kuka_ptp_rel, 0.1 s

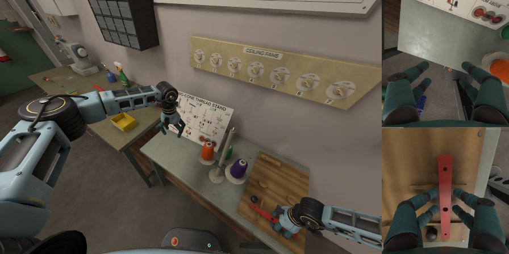R joints 63 85 -124 117 -131 42 82, 236 -377 22, -1 -1 -100, -86 51 0, 27, tips 19 -21 130, 19 22 130, -19 21 131, -19 -22 131. L joints 91 29 -100 79 -87 80 -50, 540 128 248, 0 0 -100, -17 -98 0, 59, tips 19 37 131, 19 -38 131, -19 -37 131, -19 37 131. Torso joints 758. Base. Camera 133 5 730, 68 6 -73, 8 -100 0

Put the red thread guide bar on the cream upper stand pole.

R: PTP_REL {A1 -0.06, A2 -0.41, A3 0.11, A4 0.10, A5 -0.20, A6 0.25, A7 0.56}
R: GRIP(28.2)
L: GRIP(58.3)
